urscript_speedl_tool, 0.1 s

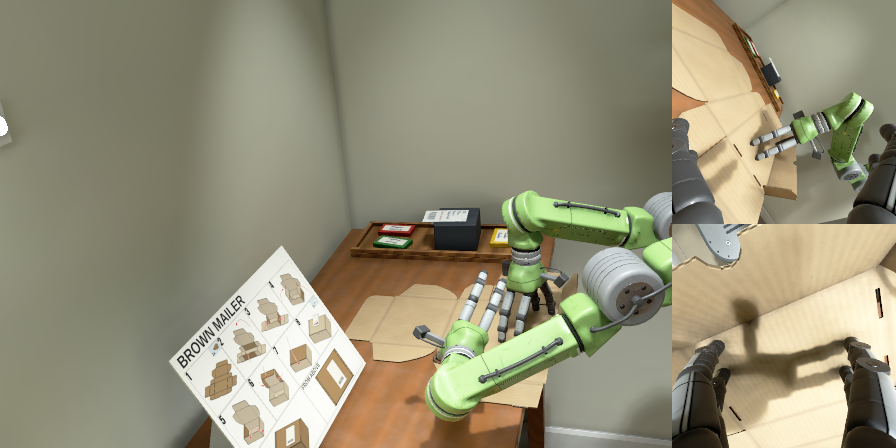R 310 848 1399, 0 100 0, -66 0 -75, 126, tips 19 -74 146, 18 75 147, -18 74 146, -18 -74 147. L 167 735 1247, 25 6 97, 47 -88 -7, 126, tips 19 101 127, 18 -102 129, -18 -101 129, -18 101 129. Base. Camera 1638, -4 38 92, 99 12 0

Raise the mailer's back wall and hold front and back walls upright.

speedl(in_tool([0.000, 0.000, 0.000, 0.00, 0.00, 0.00]), a=5) # right
rq_move(16) # right
set_thumb([0.000, 0.000, 0.000]) # right
set_index([0.000, 0.000, 0.000]) # right
set_middle([0.000, 0.000, 0.000]) # right
set_ring([0.000, 0.000, 0.000]) # right
speedl(in_tool([0.000, 0.000, 0.000, 0.00, 0.00, 0.00]), a=5) # left
rq_move(0) # left
set_thumb([0.000, 0.000, 0.000]) # left
set_index([0.000, 0.000, 0.000]) # left
set_middle([0.000, 0.000, 0.000]) # left
set_ring([0.000, 0.000, 0.000]) # left
set_base([0.000, 0.000, 0.00])
